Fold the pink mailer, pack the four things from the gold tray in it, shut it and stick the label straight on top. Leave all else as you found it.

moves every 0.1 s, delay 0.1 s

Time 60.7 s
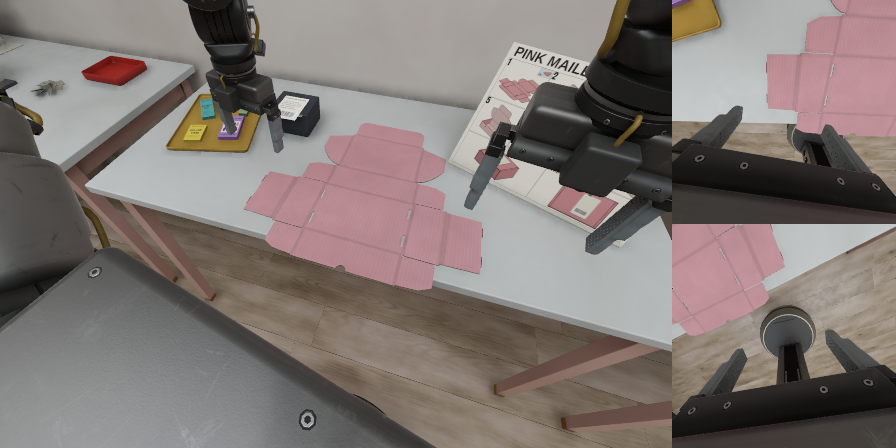C552 R553560299500600500588500452110e601481258 L460590375500600500588500452110e416493337 E529552

hold
R500499500 L500499500
R500496500e500496500 L500496500e500496500
R500491500e500491500 L500491500e500491500
R500486500e500486500 L500486500e500486500
R500482499e500482500 L500482499e500482500
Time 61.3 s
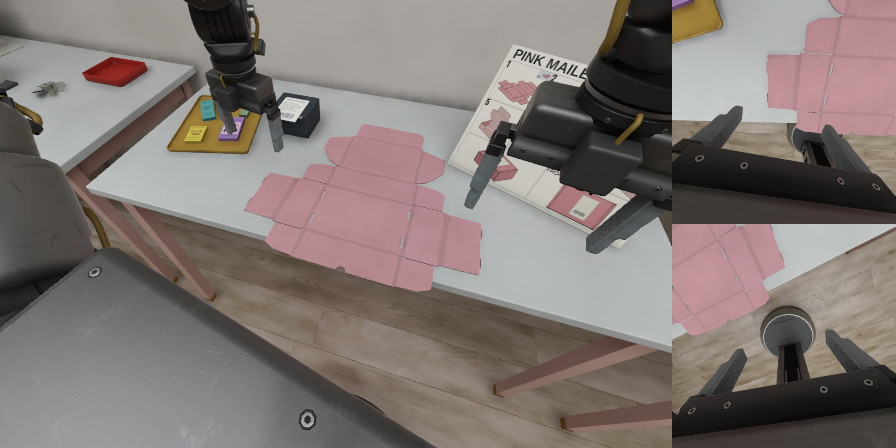C552 R553560299500600500588500452110e601482258 L460590375500600500588500452110e416494337 E529552

R500478499e500478500 L500477499e500478500
R500473500e500475499 L500473499e500474499
R500470500e499473498 L500470500e500473498
R500472500e499474498 L500472500e500474499
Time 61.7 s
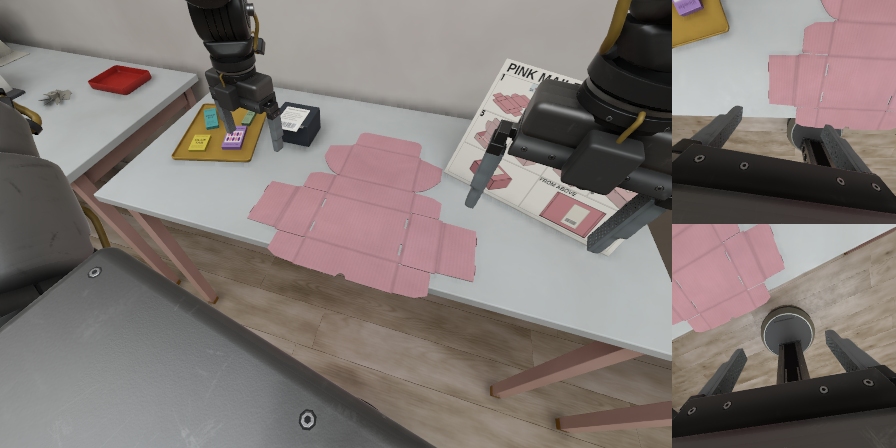C552 R553559299500600500588500452110e601480258 L460589375500600500588500452110e416493337 E529552

R500474499e500475499 L500474500e500475499
R500476500e500476500 L500476500e500476500
R500476500e500476500 L500476500e500476500
R500476500e500476500 L500476500e500476500
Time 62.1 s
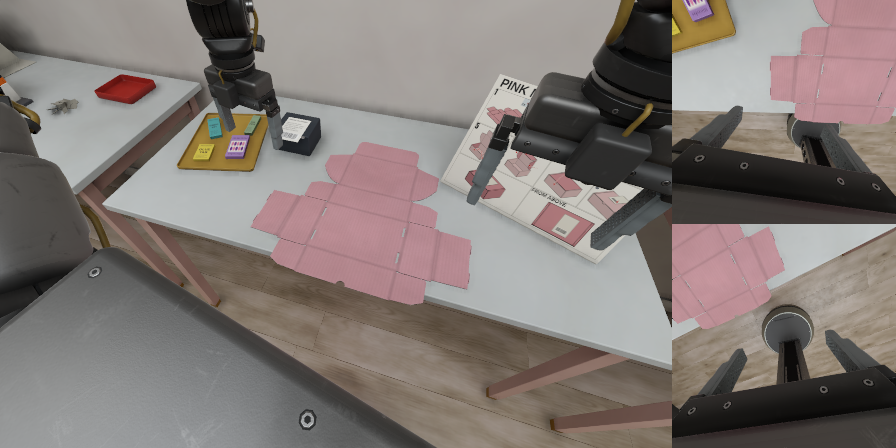C552 R553558299500600500588500452110e601481257 L460588375500600500588500452110e416493337 E529552

R500477499e500476500 L500477500e500476500
R500476499e500476500 L500476500e500476500
R500477500e500477500 L500476499e500477500
R500477500e500478500 L500477499e500477500
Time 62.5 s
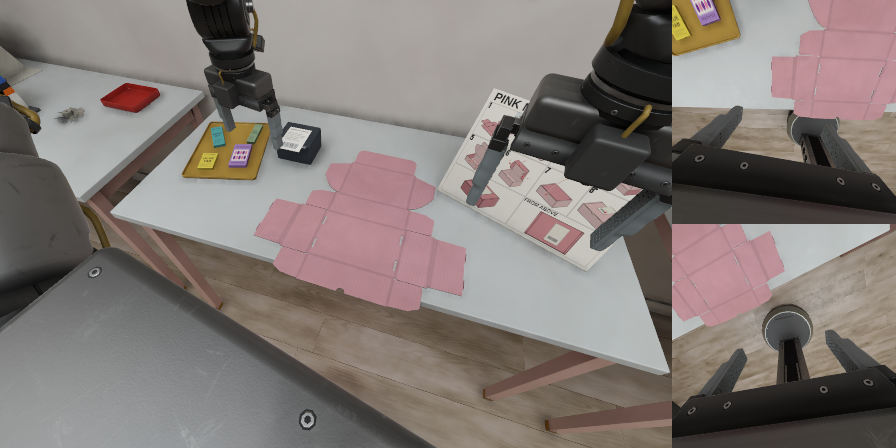C552 R553558299500600500588500452110e601481257 L460588375500600500588500452110e416493337 E529552

R500478500e500478500 L501478500e500478500
R500478500e500478500 L500478500e500478501
R501478500e501477500 L500478500e500478501
R500476500e500476500 L500476500e500476500
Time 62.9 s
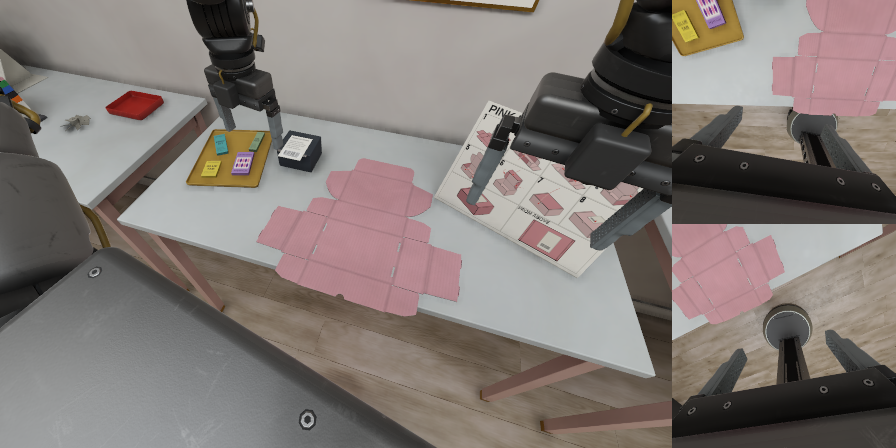C552 R553558299500600500588500452110e601481257 L460588375500600500588500452110e416493337 E529552

R500476499e500476500 L500476500e500476500
R500476499e500476500 L500475500e500476500
R500477500e501477501 L500477499e500477500
R500476500e500477500 L501476500e500476500
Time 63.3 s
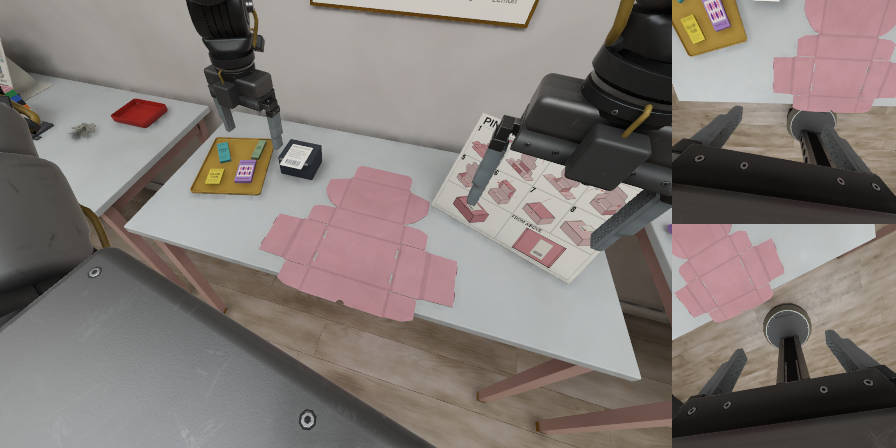C552 R553558299500600500588500452110e601481257 L460588375500600500588500452110e416494337 E529552

R500476500e500477500 L500477500e500476500
R500476500e500476500 L500476500e500476500
R500477500e500476500 L500477499e500477500
R500477500e500476500 L500476499e500477500
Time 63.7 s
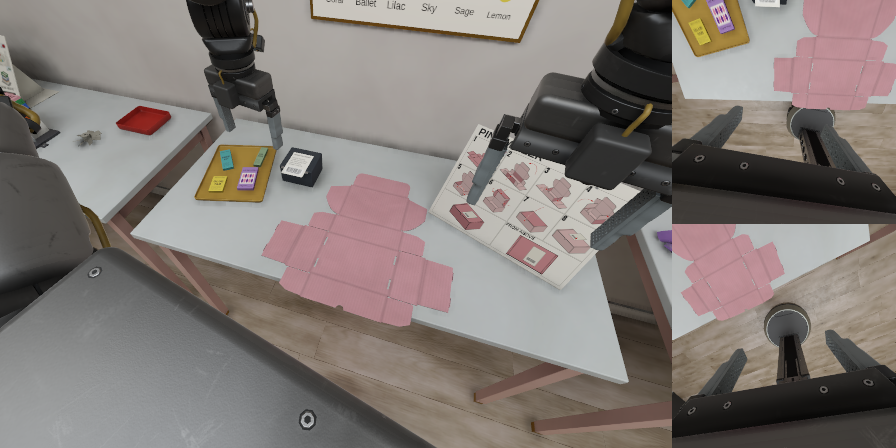C552 R553558299500600500588500452110e601480257 L460588375500600500588500452110e416492337 E529552

R500477499e500477500 L500476500e500477500
R500477499e501477500 L500477500e500477500
R500477500e500477500 L500477500e500477500
R500477500e500477500 L500478500e500477500
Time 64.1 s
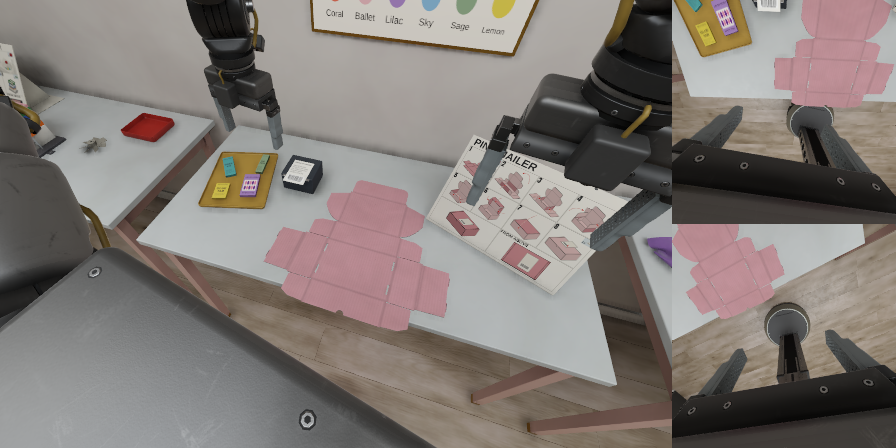C552 R553559299500600500588500452110e601481257 L460588375500600500588500452110e416493337 E529552

R500478500e500477501 L500478500e500477501
R500481499e502479502 L500481500e500478502
R500485500e502482503 L500485499e500482503
R501491500e501489502 L500490499e500489502
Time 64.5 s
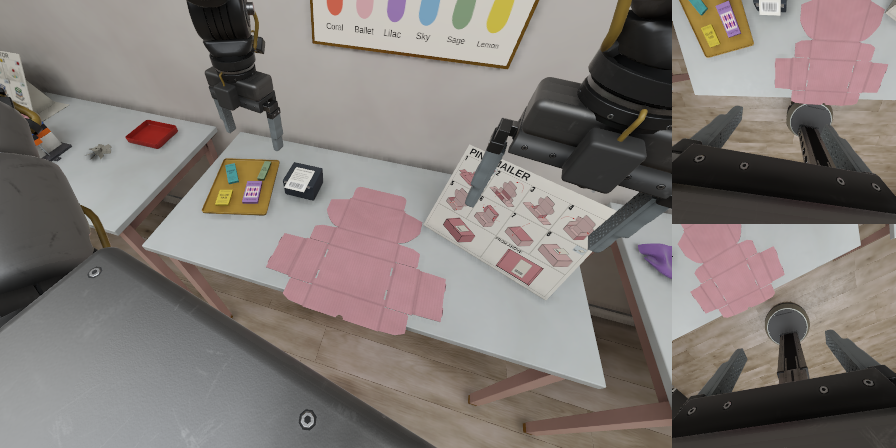C552 R553560299500600500588500452110e601481258 L460590375500600500588500452110e416493337 E529552

R501495500 Le500495500
hold
R500498500
L500499500
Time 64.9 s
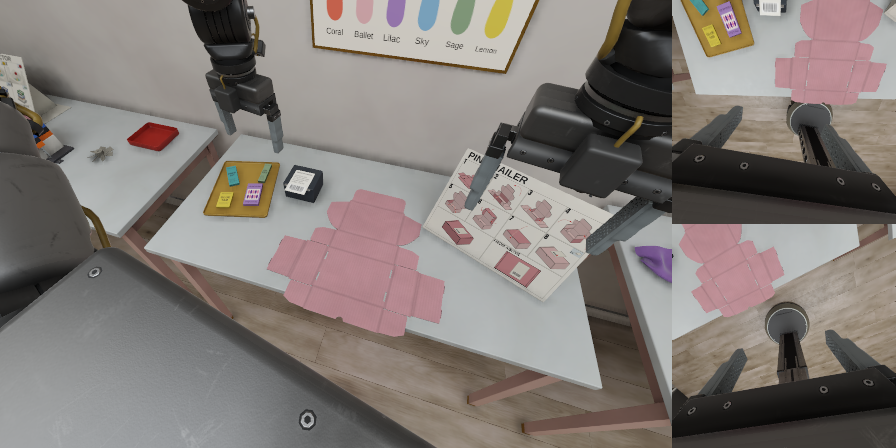C552 R553560299500600500588500452110e601481258 L460590375500600500588500452110e416493337 E529552

hold
hold
R500500500 B500500502
B498500509
B496500521
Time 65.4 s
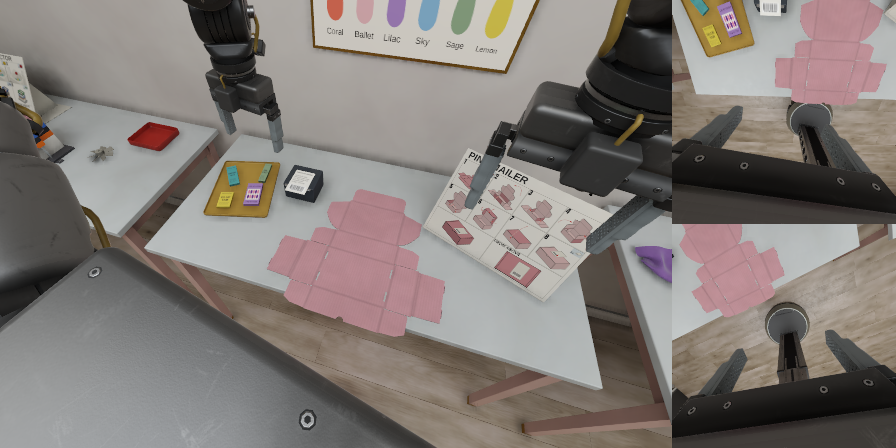C552 R553560299500600500588500452110e601481258 L460590375500600500588500452110e416493337 E529552

B494500534
R497499499 B492500545
R496499500 L496499499 B490499555
B488499564
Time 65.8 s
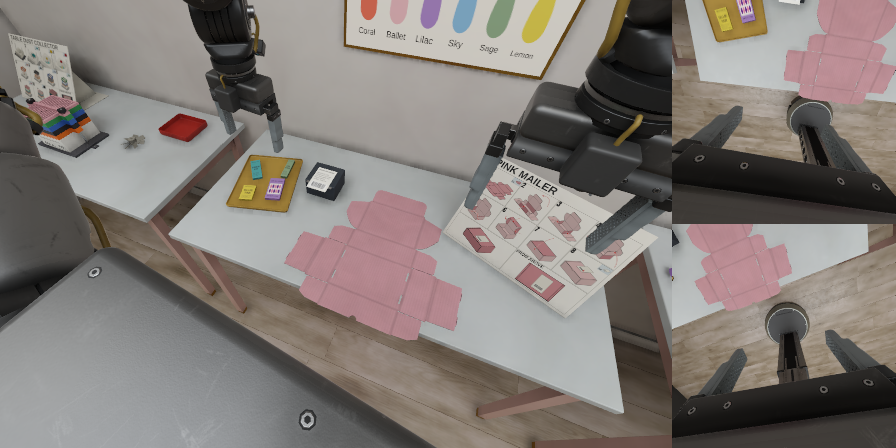C552 R553560299500600500588500452110e602481256 L460590375500600500588500452110e418493339 E529552

B487499571
L499500499 B486499576
B485499581
L499499498 B484499583
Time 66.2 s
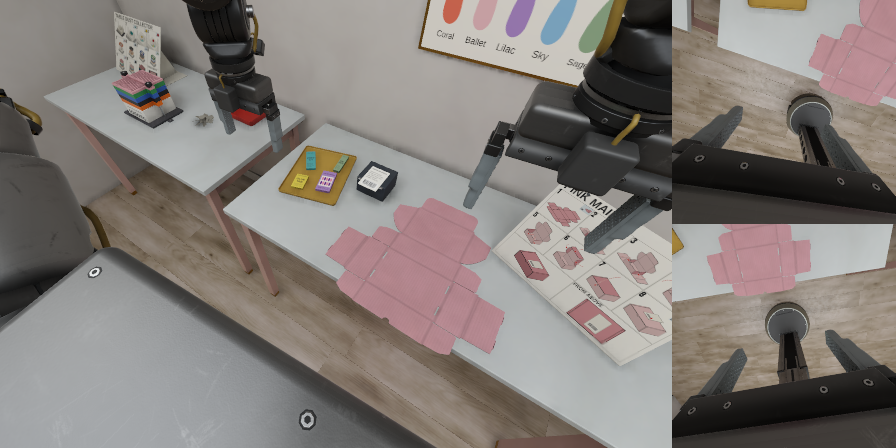C552 R553560299500600500588500452110e602481256 L459590375500600500588500452110e420493340 E529552

R499499499 B485499582
L499499499 B485499581
B486499578
B487499571
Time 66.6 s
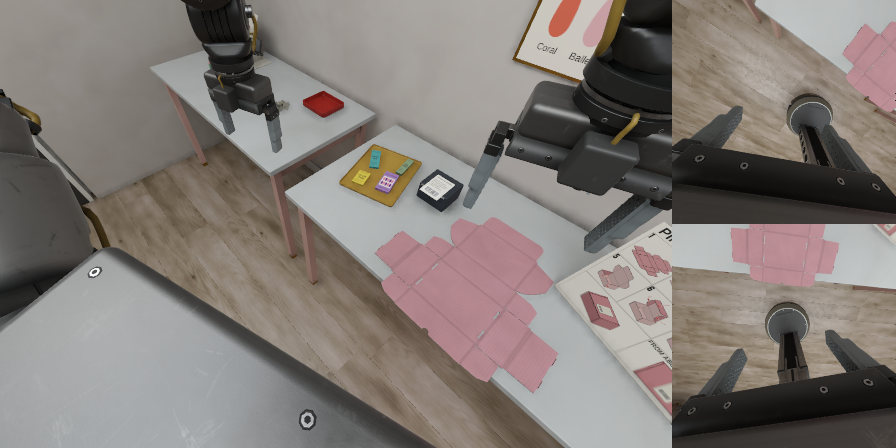C552 R553560299500600500588500452110e603481256 L459590375500600500588500452110e420493340 E529552

B488499564
R502500499 B489499555
L502499499 B491499546
B494500535
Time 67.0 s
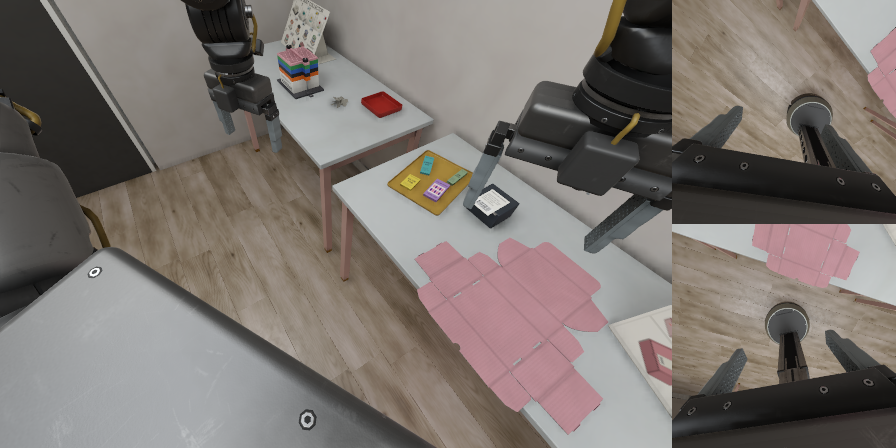C552 R553560299500600500588500452110e602481257 L459590375500600500588500452110e418493339 E529552

R502500500 L503500500 B496500523
B498500511
R504501500 L504500501 B504500504
B516500503
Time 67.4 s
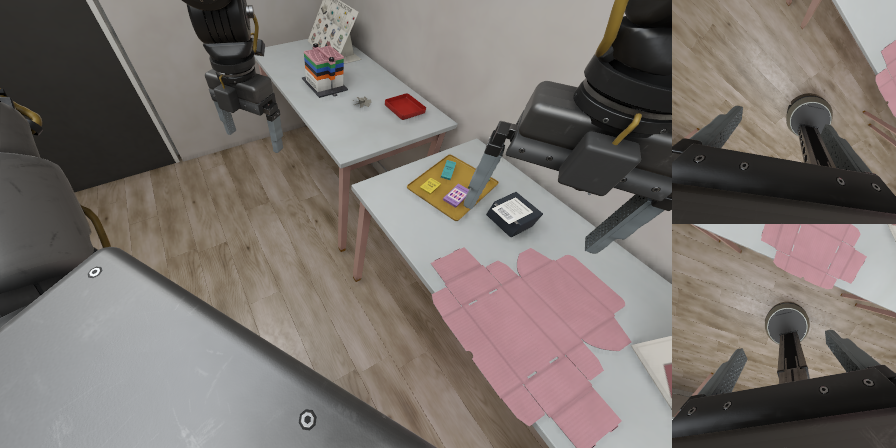C552 R553560299500600500588500452110e602481259 L460590375500600500588500452110e417493338 E529552

B530500506
B543500509
R502502508 B553500510
B560501512
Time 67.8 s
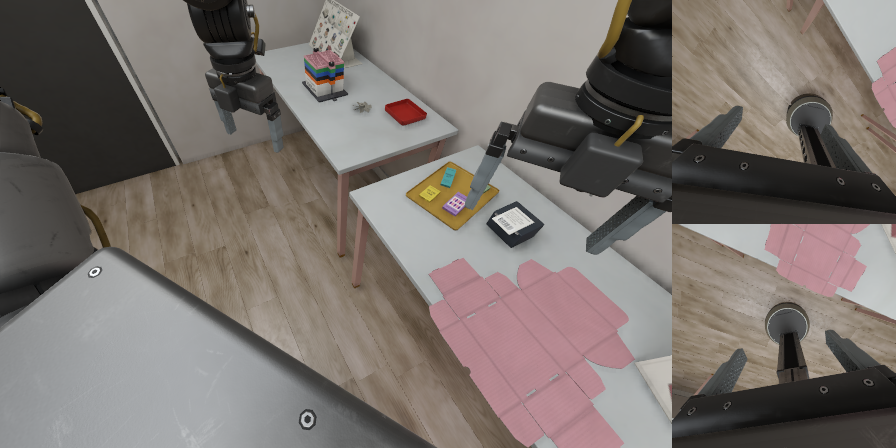C552 R553560299500600500588500452110e602481259 L460589375500600500588500452110e416493338 E529552

B565501514
B564501513
B562500510
B556500510
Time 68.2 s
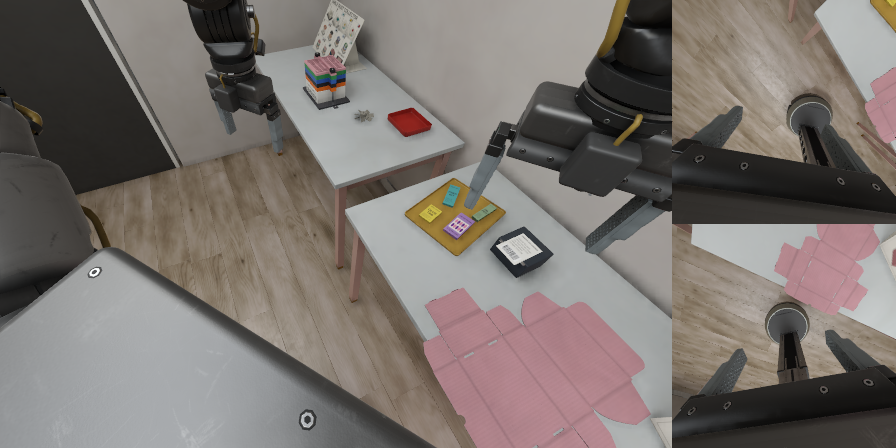C552 R553560299500600500588500452110e600481254 L460590375500600500588500452110e415493334 E529552

L500499498 B547500510
B535500509
B522500505
B509500500
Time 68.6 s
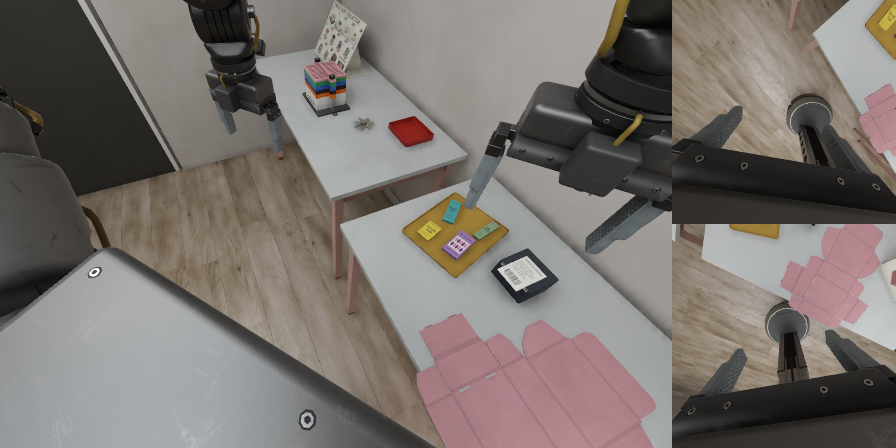C553 R553560299500600500588500452110e600481255 L460590374500600500588500452110e415493335 E529552

B501500491
B498500478
R501499496 L501498497 B498500465
B498500452
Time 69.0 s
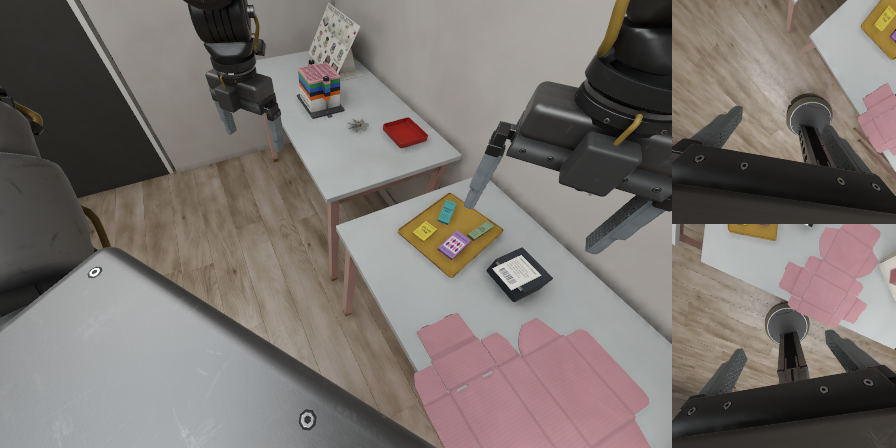C552 R553560299500600500588500452110e603481259 L460589375500600500588500452110e417493338 E529552

L505501503 B498500442
R504501502 L504501502 B497500433
B497500427
L500498497 B496500421
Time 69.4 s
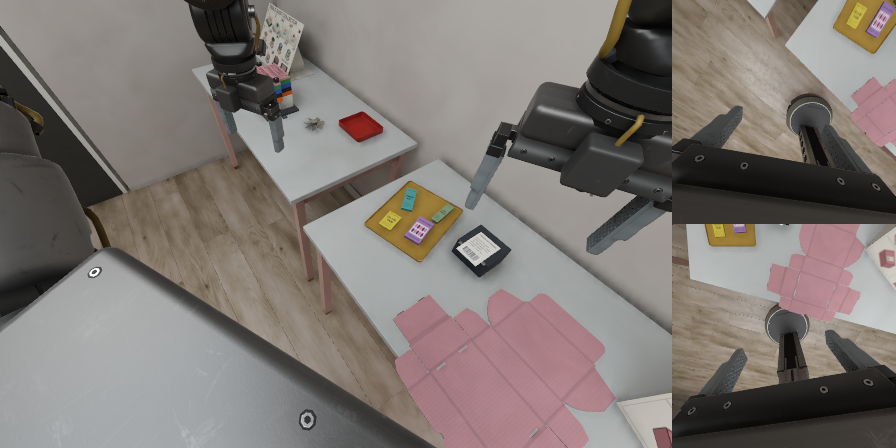C552 R553560299500600500588500452110e600481260 L460590375500600500588500452110e413493334 E529552

B496500420
B496500418
B497500422
B497500426
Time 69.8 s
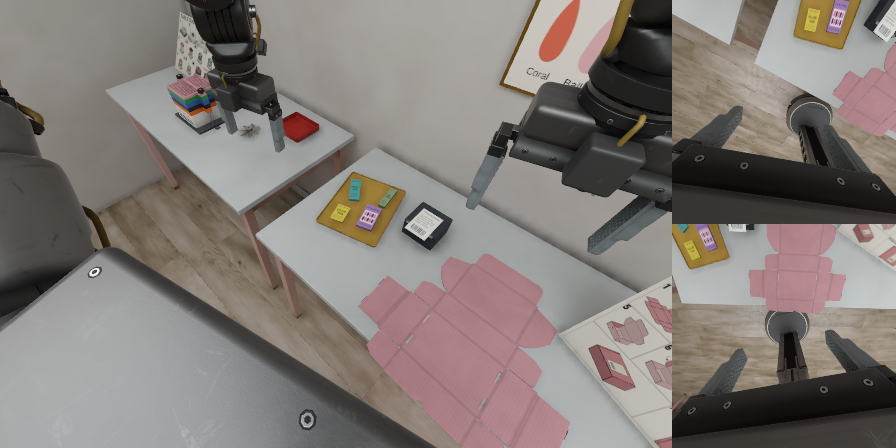C552 R553560299500600500588500452110e601481261 L460590375500600500588500452110e413493336 E529552

B497500432
B497500441
B498500451
B499500463
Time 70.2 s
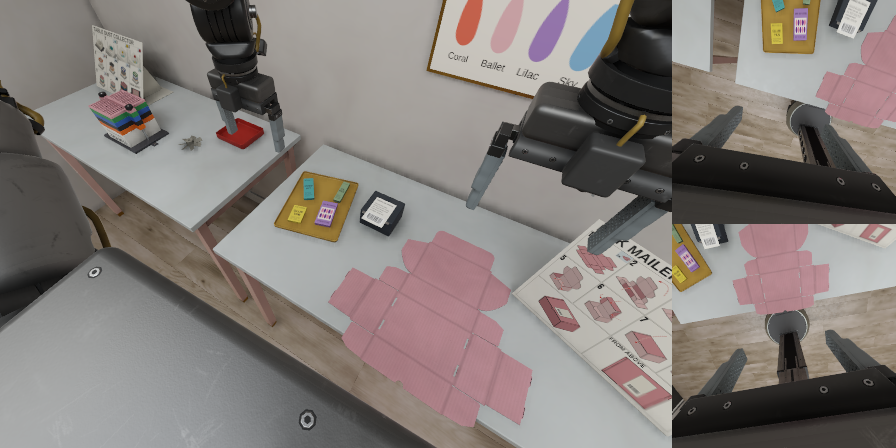C552 R553560299500600500588500452110e601481260 L460590375500600500588500452110e415493336 E529552

L498500500 B499500475
R498500502 L497501501
R497500502
hold
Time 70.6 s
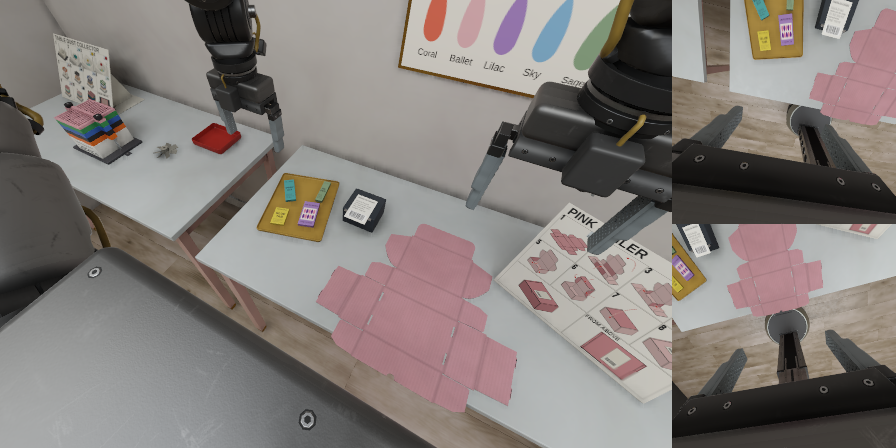C552 R553560299500600500588500452110e601481258 L460590375500600500588500452110e416493337 E529552

hold
hold
hold
hold
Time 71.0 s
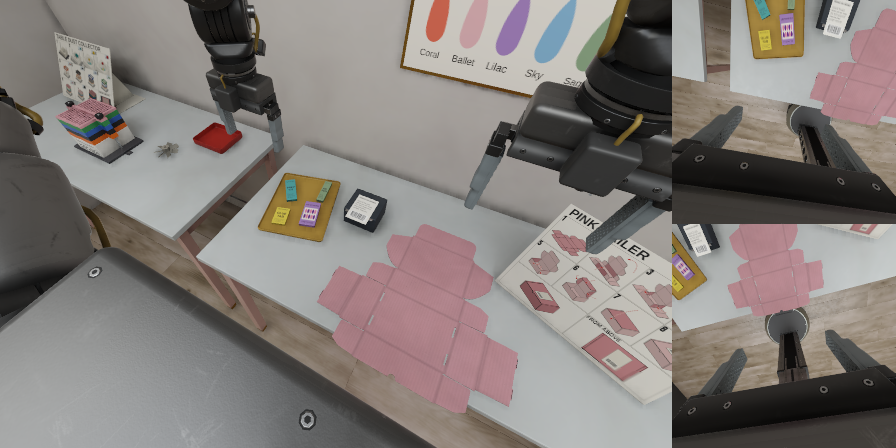C552 R553560299500600500588500452110e601481258 L460590375500600500588500452110e416493337 E529552

L500500500
hold
hold
hold
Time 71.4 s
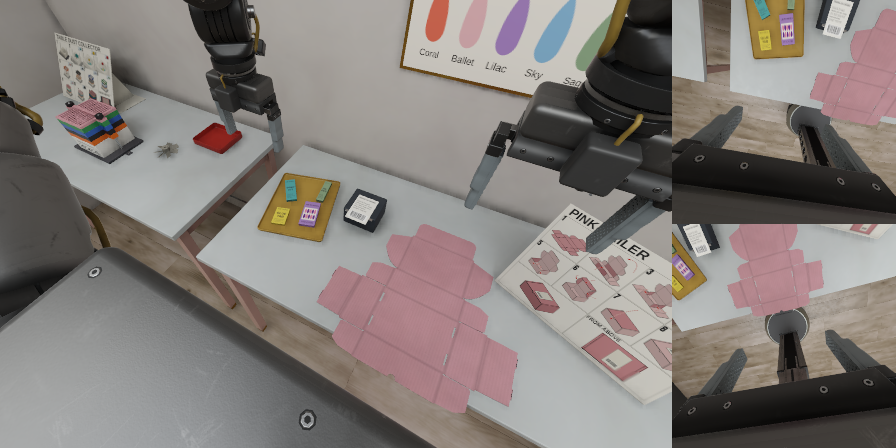C552 R553560299500600500588500452110e601481258 L460590375500600500588500452110e416493337 E529552

hold
E493502
E471507
E439514
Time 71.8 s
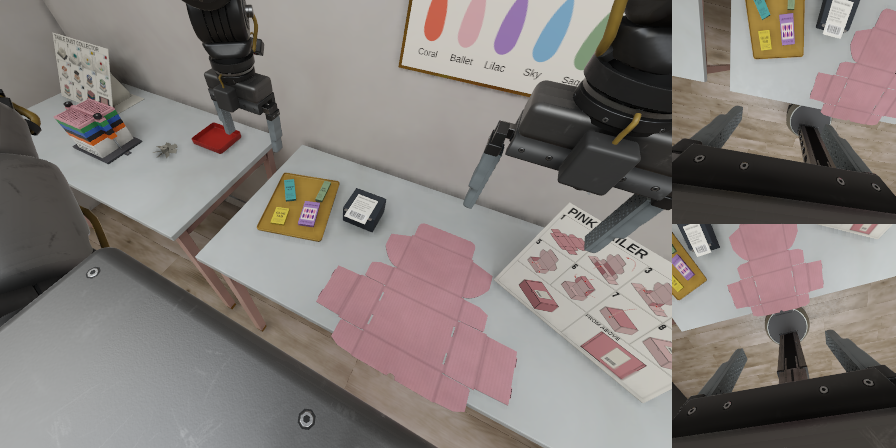C552 R552560300500600500588500453110e601481259 L458590374500600500588500453110e415493336 E528552

E411520
E399523
E411521
E440514
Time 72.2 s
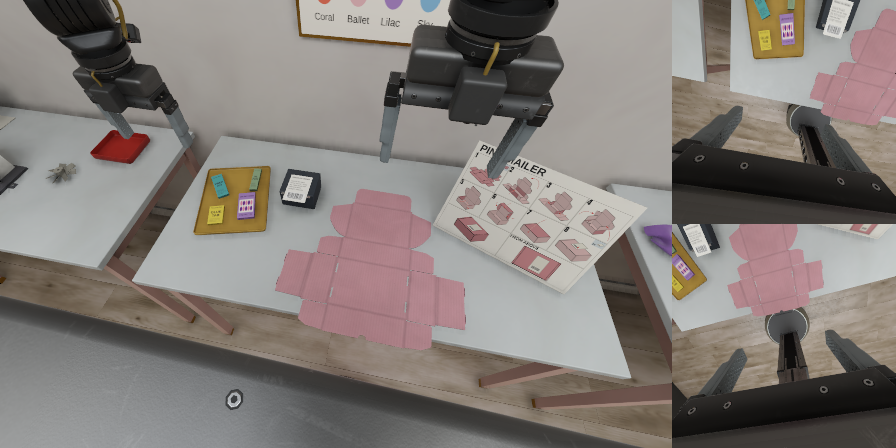C557 R527559314500600500599500486110e586480292 L413588353500600500599500485110e385492302 E509557

hold
hold
hold
hold
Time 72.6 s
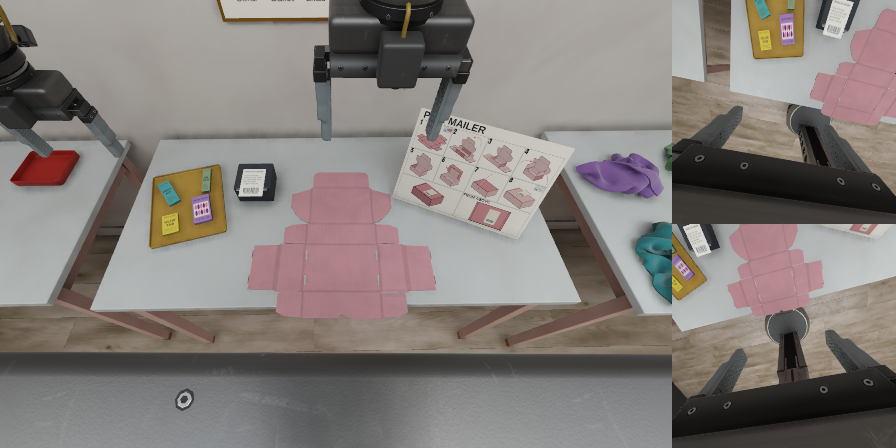C559 R514558317500600500600500501110e576479305 L396588338500600500600500501110e376491284 E500559

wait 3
R500500500500501500500
R499501501500502500500
R499501502500505501500
R498502504500507501500
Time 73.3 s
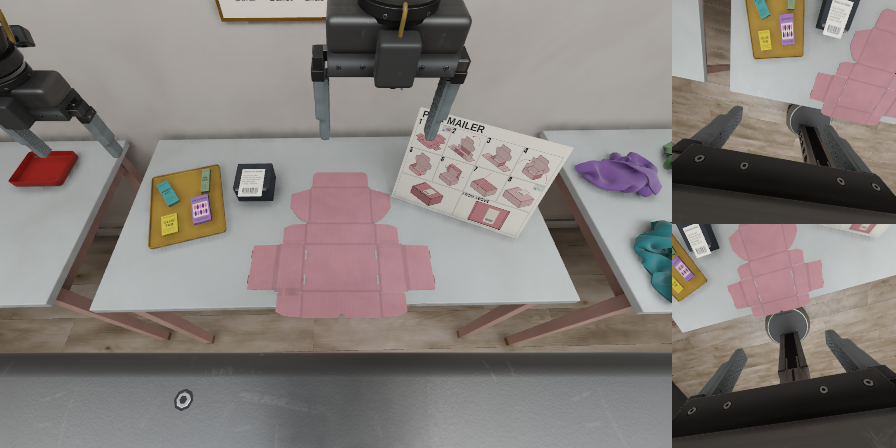C559 R514558318500600500600500499110e576479305 L396588338500600500600500501110e376491284 E500559

R498503505499510502500
R497504507499513502500
R496505508499516503500
R495506510499519503500
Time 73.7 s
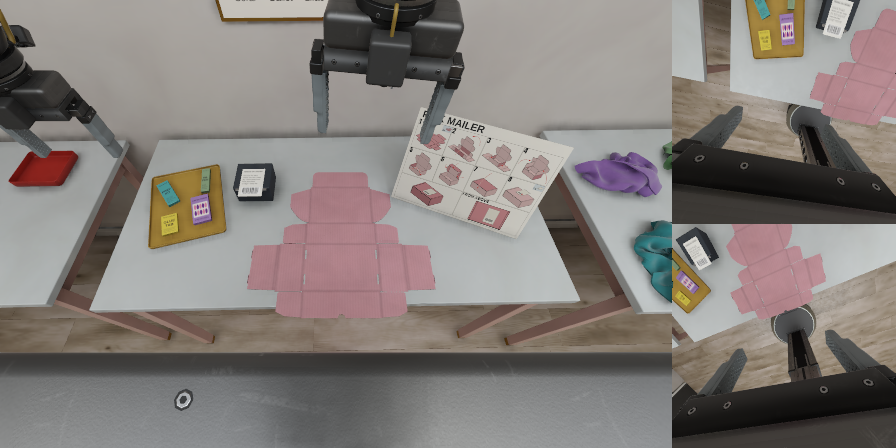C559 R512560320497600499598503482110e576482308 L396588338500600500600500501110e376491284 E500559

R495507511498522504500
R495508512498524504500
R495510514497527504500
R494511516497529504500
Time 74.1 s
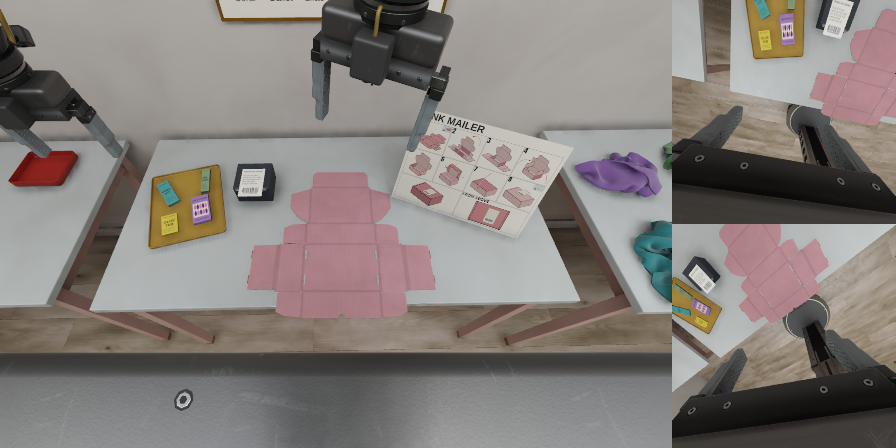C559 R510563325492600498588506453110e578486312 L396588338500600500600500501110e376491284 E500559

R495512517496532504500e502513510
R494513518496534504500
R495514519495537504500
R495516520494539504500
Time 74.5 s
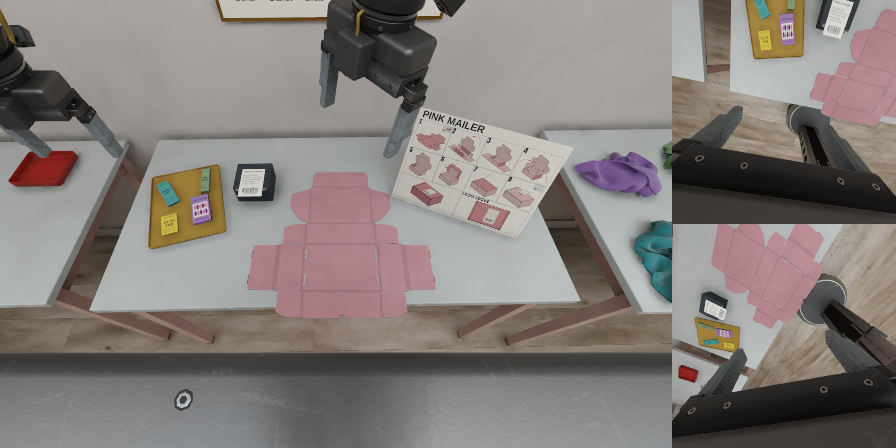C559 R508567330487599497564506424110e578490315 L396588338500600500600500501110e376491284 E500559

R496518521493541504500
R497520522492543503500
R498521523492545503500e504522512
R499523524491546503500e505522511
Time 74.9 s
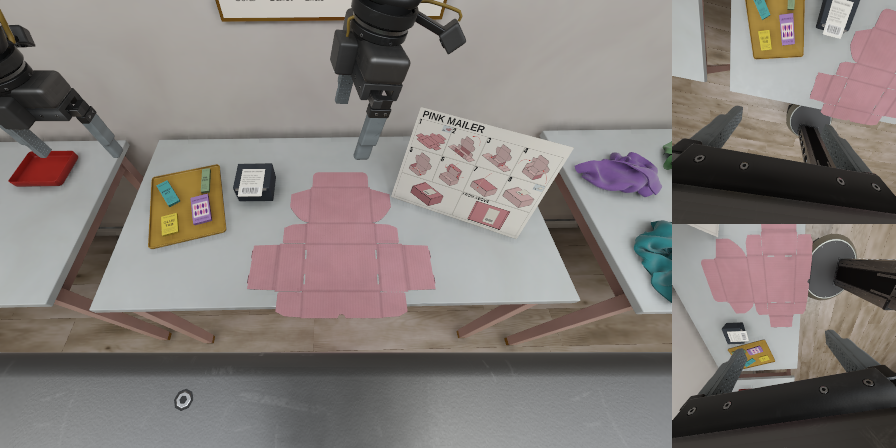C559 R507574338481598496515499401110e579499321 L396588338500600500600500501110e376491284 E500559

R500524524491547503500e506524511
R501527523489549503500e506529513
R503529524488551502500e505529512
R505531524488551502500e505529511
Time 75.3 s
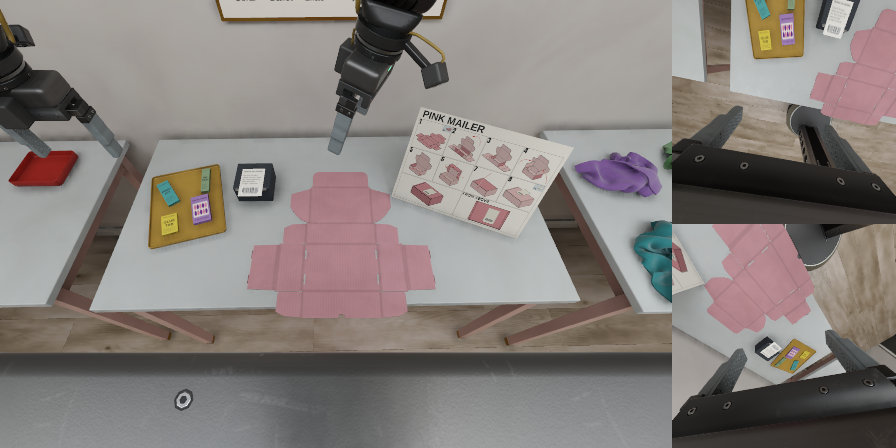C559 R507585349475597497447484417110e581511326 L396588338500600500600500501110e376491284 E500559

R506533524488552502500e506530510
R508535522487552501500e506531509
R509536521486553501500e505531508
R511538520486554501500e505532507
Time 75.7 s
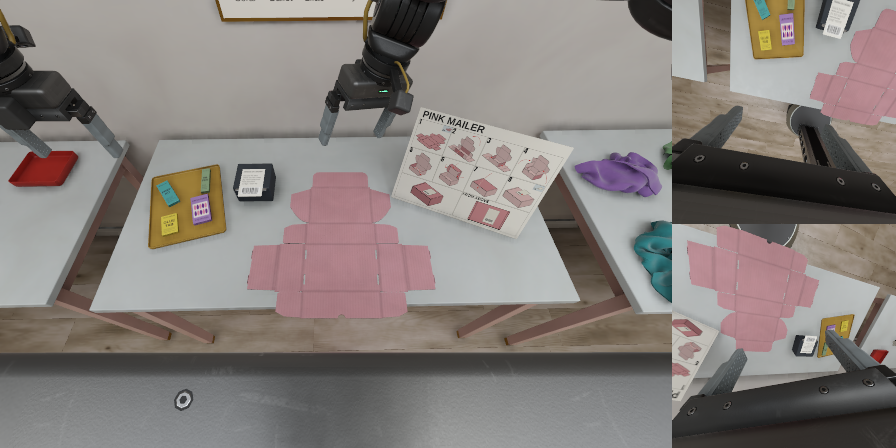C559 R509596356472596499411474464110e583520329 L396588338500600500600500501110e376491284 E500559

R513539520487554500500e507533506
R515541518487554500500e506533505
R516542516486554499500e506532504
R517543514486553499500e505531503
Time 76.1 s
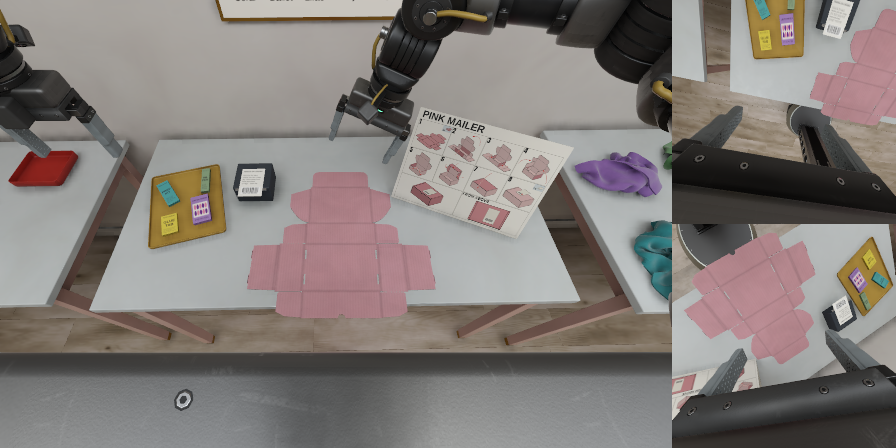C559 R514611364472596501410474535110e585532332 L396588338500600500600500501110e376491284 E500559

R518543512487552499500e505532502
R520544510488551498500e505532501
R521544507488551498500e505530499
R523544505489550498500e506531499
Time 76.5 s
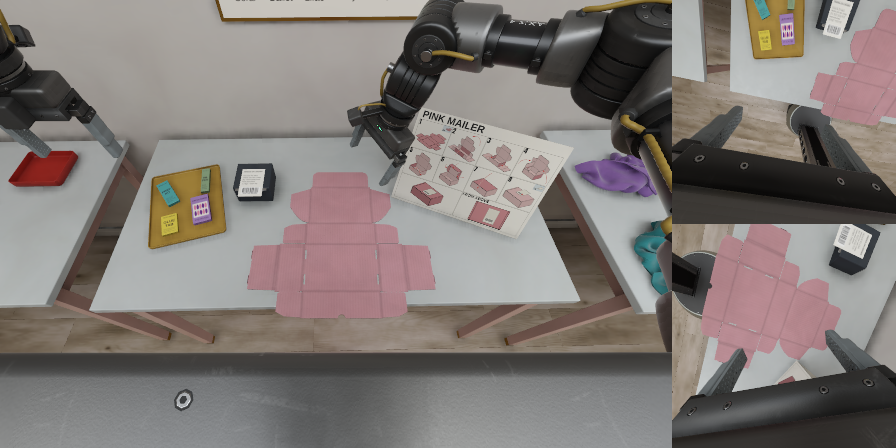C559 R521627368475597502454486588110e586544332 L396587338500600500600500501110e376491284 E500559

R523542504490549497500e505528497
R524544501490547497500e504529497
R524541500491545497500e505526496
R524540498492544497500e505526496
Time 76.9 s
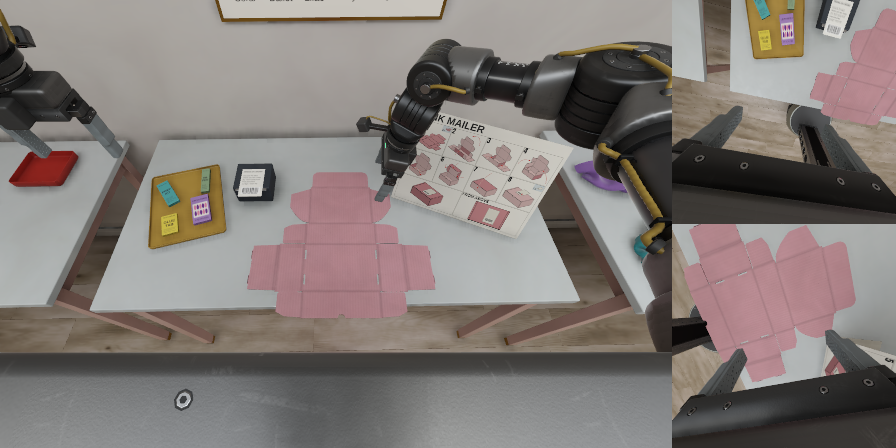C559 R529644370480598503515500599110e588556332 L396588338500600500600500501110e376491284 E500559

R523538497493542496500e504525495
R523536495494540496500e503524495
R523534494494538496500e504522494
R522531493495535496500e504520494
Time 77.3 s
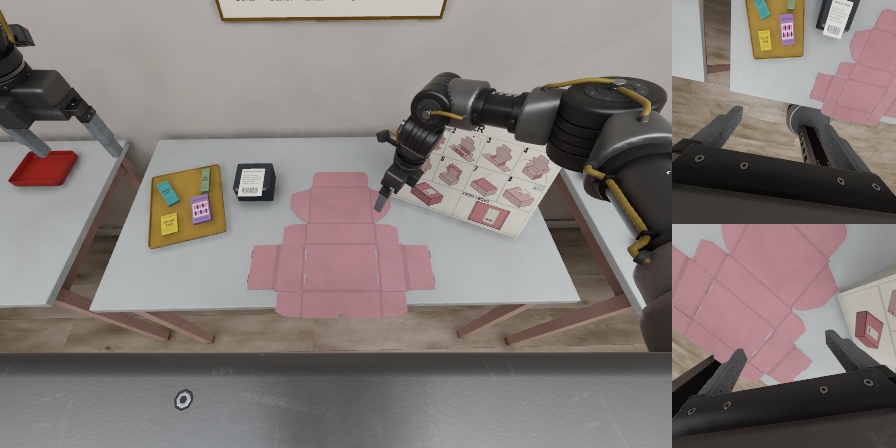C559 R538658368487599503564506577110e589565330 L396588338500600500600500501110e376491284 E500559

R521530493496533496500e503519494
R520527492497530496500e504517494
R519525492497528496500e503516494
R517523492498525496500e502515495
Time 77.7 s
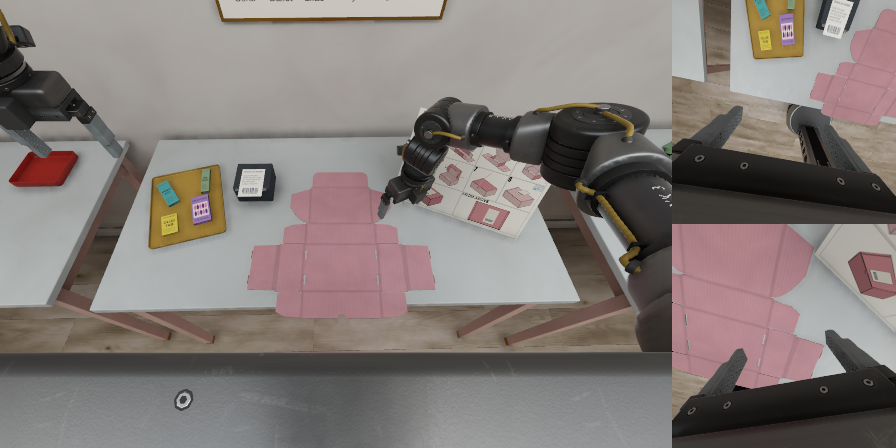C559 R547671365494600502592505538110e591574327 L396588338500600500600500501110e376491284 E500559

R515520493498522497500e502512495
R514517494499519497500e502510496
R512514494499516497500
R509512494499513498500
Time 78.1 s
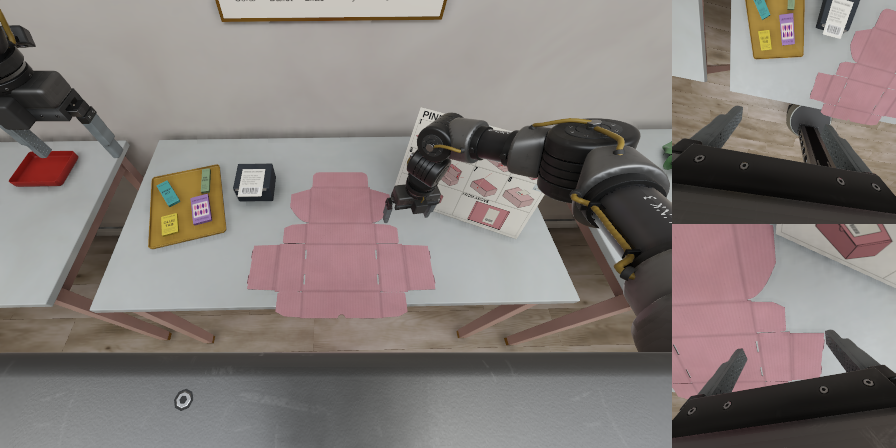C559 R552677363497600501599502515110e591577326 L396588338500600500600500501110e376491284 E500559

R508509495499510498500
R506507496500508499500
R503504498500505499500
hold
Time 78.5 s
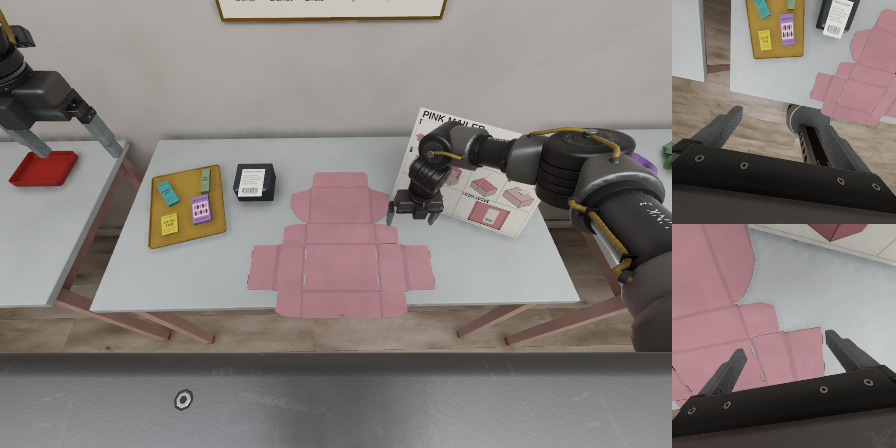C559 R555681362500600500600500502110e592580325 L396588338500600500600500501110e376491284 E500559

hold
R500500500
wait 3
L500500499
L499500497500502498500
L497499494499503497500
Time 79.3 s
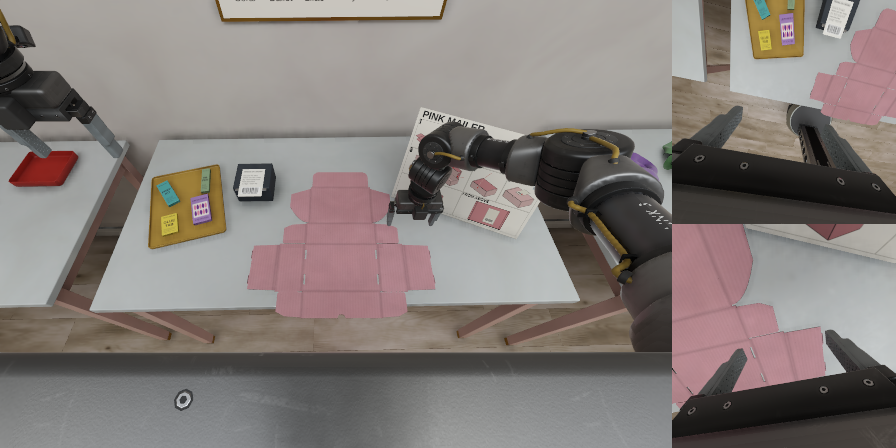C559 R555681362500600500600500501110e592581325 L396588338500600500600500501110e376491284 E500559

L495499492499505495500
L494499489499506493500
L495499487500508491500e479512482
L495499484500510490500e477515480
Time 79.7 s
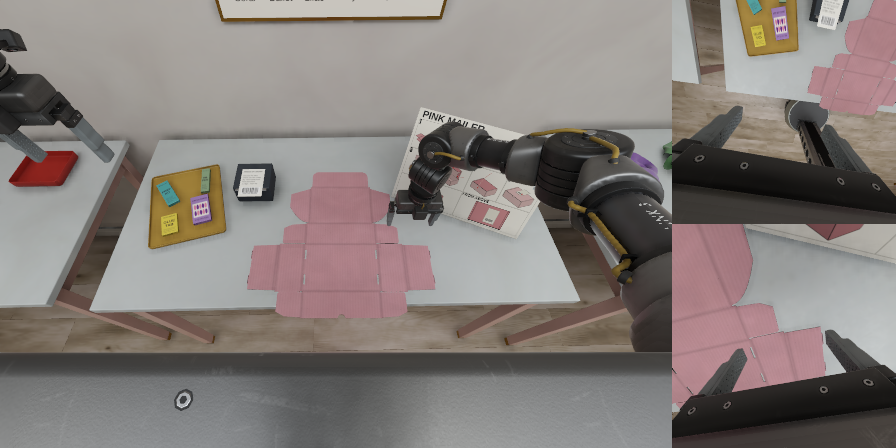C559 R555681362500600500600500501110e592581325 L394588335507600499600493494110e372492280 E500559

L496500482500512488500e475518477
L497500481501514486500e474521475
L499501480503516484500e472525472
L501501478505517482500e471529470
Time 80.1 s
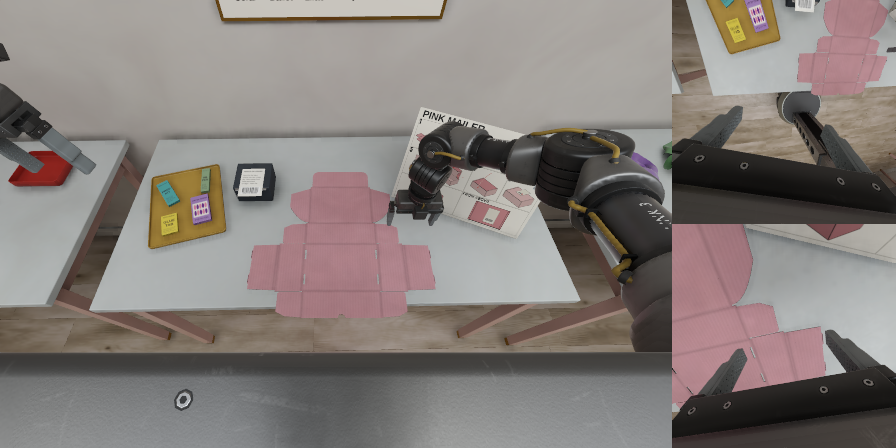C559 R555681362500600500600500501110e592581325 L393587327526597498593474475110e360501269 E500559

L504502477506519479500e472534470
L508502477509521477500e473540469
L511503477512523475500e474546469
L515502477515523474500e476552469
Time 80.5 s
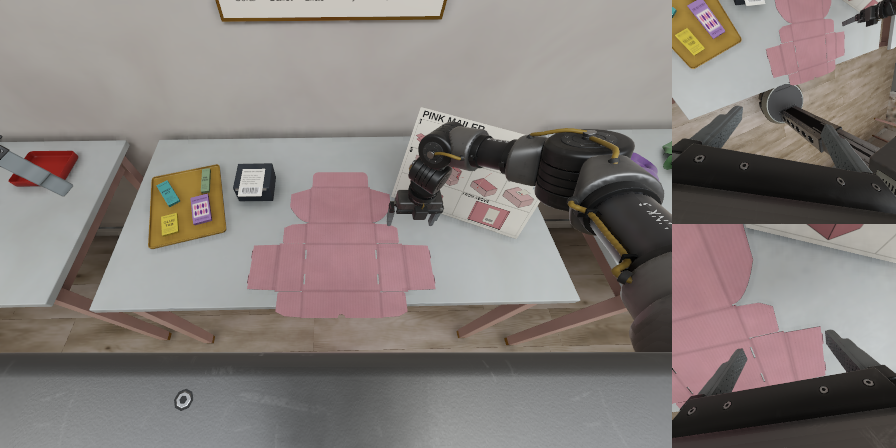C559 R555681362500600500600500501110e592581325 L395588320548588498576457452110e352511260 E500559

L518503477517523472500e480557472
L520506476517521471500
L521513475514517470500
L521526475506510471500
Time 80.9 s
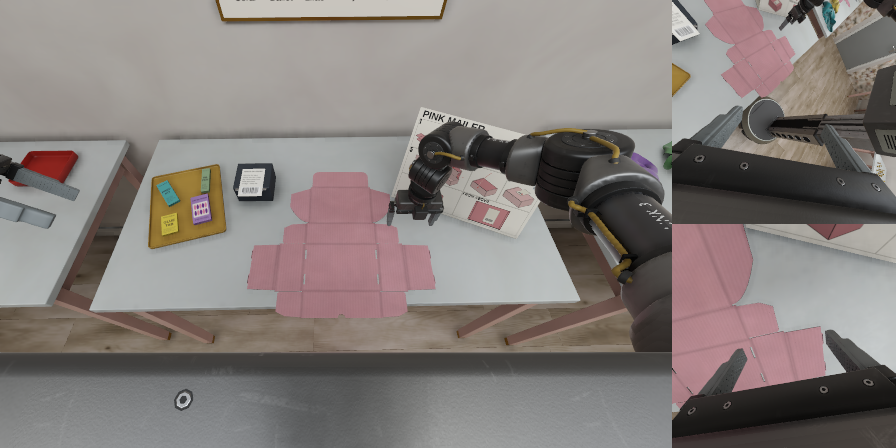C559 R555681362500600500600500501110e592581325 L401590311576565497541449424110e344532249 E500559

L520543478494501475500e501574490
L518558485482492483500e505572496
L520567495475488490500e510569505
L523573505471486497500e514560513
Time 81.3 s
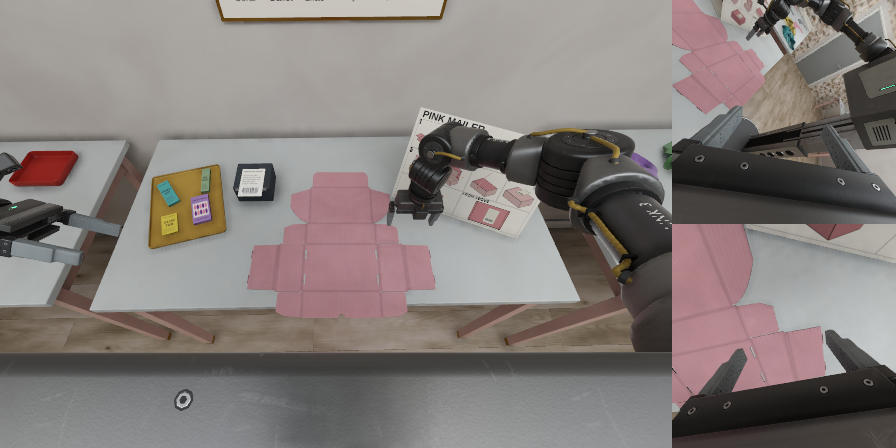C559 R555681362500600500600500501110e592581325 L409610304592538494525429434110e345566245 E500559

L530575515472487502500e520559522
L538576521473488506500e524556530
L545575524474490509500e529551538
L552572524475492511500e533545544
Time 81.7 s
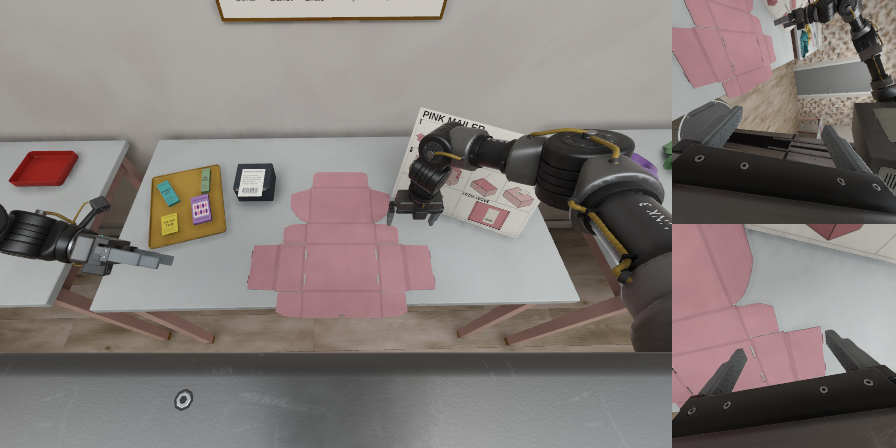C559 R555681362500600500600500501110e592581325 L420635309592539494534413463110e351582252 E500559

L554566523477495514500e537538550
L555561521479498517500e539528554
L553556520482499520500e542521557
L548550520486500522500e543513556
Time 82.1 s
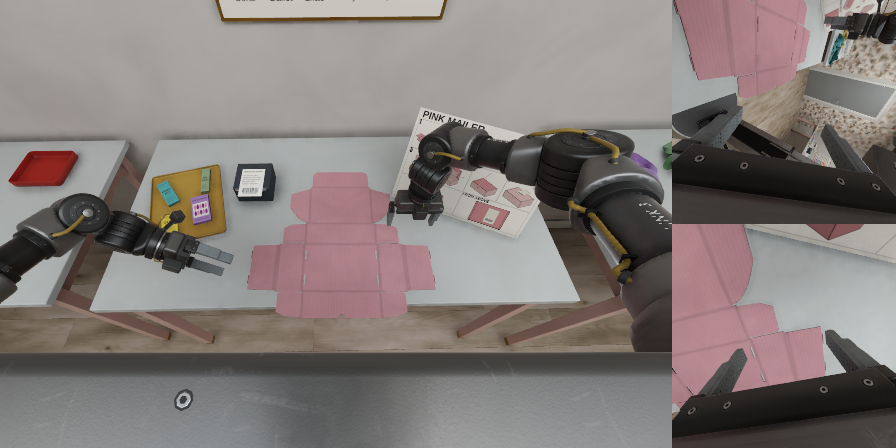C559 R555681362500600500600500501110e592581325 L441660318585551485551414492110e364598271 E500559

L541543519489501524500e544505555
L533538521493501526500e544498554
L525532524496501527500e544492551
L517526527500501527500e543487548
